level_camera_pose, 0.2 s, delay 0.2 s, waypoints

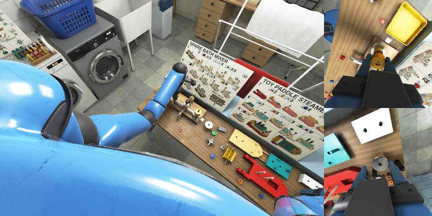R 741 801 -83, -1 100 0, 66 0 -75, 64. L 92 735 497, 0 100 0, 33 0 94, 40. Base. Camera 868, 0 88 47, 100 0 0
R685700229499600500566500425064 L523684374500600500533500594040 B500500500

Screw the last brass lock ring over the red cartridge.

L523687375500600500533500594029
